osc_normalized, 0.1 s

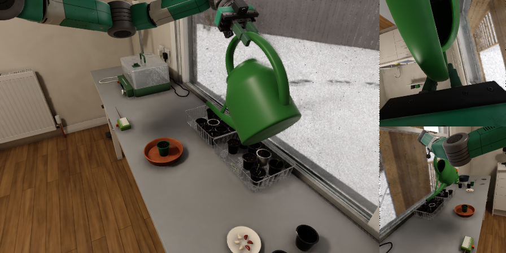R 585 -277 1221, -6 -89 -45, 100 -7 0, 26. Camera 142 -794 1375, 36 76 -54, 89 -45 -3

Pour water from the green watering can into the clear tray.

[0.000, 0.000, 0.000, 0.000, 0.000, 0.000, 1.00]
